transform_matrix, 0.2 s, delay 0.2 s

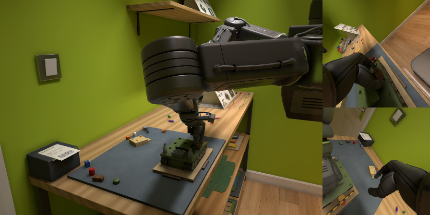R 448 -11 203, 0 0 -100, 94 35 0, 18, tips 12 18 104, 12 61 105, 6 37 62, -9 33 55, -18 33 50. L 361 67 78, 0 0 -100, -1 100 0, 16, tips 13 -19 104, 13 -59 105, 5 -38 53, -8 -36 47, -18 -35 43. Base. Camera 142 760 411, 44 -85 -27, -89 -46 -2
right matrix: -0.346 0.938 0.004 0.448 0.938 0.346 0.000 -0.011 -0.001 0.004 -1.000 0.203; gripper: 0.018; thumb: 0.012 0.018 0.104; index: 0.012 0.061 0.105; middle: 0.006 0.037 0.062; ring: -0.009 0.033 0.055; little: -0.018 0.033 0.050
left matrix: -1.000 -0.011 0.000 0.361 -0.011 1.000 0.000 0.067 0.000 0.000 -1.000 0.078; gripper: 0.016; thumb: 0.013 -0.019 0.104; index: 0.013 -0.059 0.105; middle: 0.005 -0.038 0.053; ring: -0.008 -0.036 0.047; little: -0.018 -0.035 0.043
base: 0.000 0.000 0.000

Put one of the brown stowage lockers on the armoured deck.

right thumb: 0.013 0.017 0.104; middle: 0.006 0.037 0.063; ring: -0.009 0.034 0.055; little: -0.018 0.033 0.049
left matrix: -1.000 -0.011 0.000 0.361 -0.011 1.000 0.000 0.068 0.000 0.000 -1.000 0.077; gripper: 0.020; thumb: 0.013 -0.016 0.104; index: 0.014 -0.061 0.105; middle: 0.006 -0.038 0.053
